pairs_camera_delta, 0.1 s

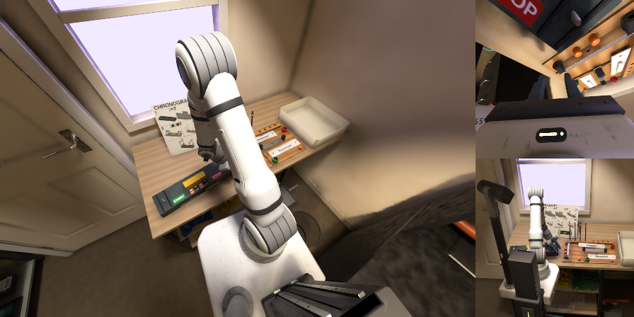R 0 43 812, 55 38 74, 2 -89 45, 38. Base. Head -23 54. Camera 776, 0 -59 -81

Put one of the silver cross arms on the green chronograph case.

position x=+14 y=+0 z=+8 rotation rx=-2.0 ry=-4.1 rz=-8.2 | base forward=+0 left=+0 turn_left=+0.0
